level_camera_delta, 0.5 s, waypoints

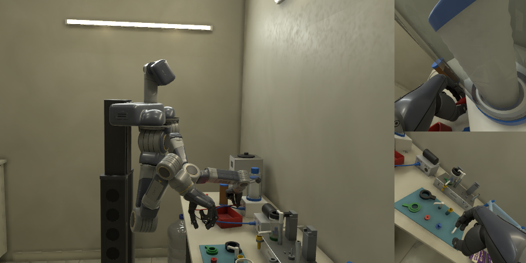R 25 430 1060, 1 100 0, 99 0 14, 23, tips 15 28 124, 24 66 126, 7 66 125, -10 40 66, -21 40 59. L 229 578 1724, 6 98 19, 29 17 -94, 10, tips 15 -34 124, 24 -59 125, 7 -59 125, -10 -40 65, -21 -39 59. Base. Camera 622, 0 10 99, 100 -2 0

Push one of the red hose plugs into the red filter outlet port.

R500500500500500500499t500500500i500500500m500500500l500500500 L511498498500500500490t507452470i496525488m498525486r500500494l500500495 B500500500
